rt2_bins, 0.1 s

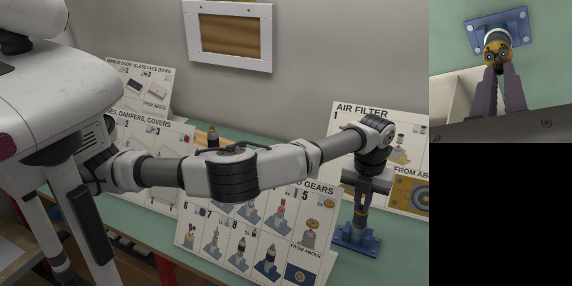R 657 -476 970, 0 0 -100, 13 -99 0, 9. Base. Camera -69 -676 1638, 61 58 -55, 65 -76 -9

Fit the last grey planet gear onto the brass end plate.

0 128 128 126 128 128 128 254 128 128 128
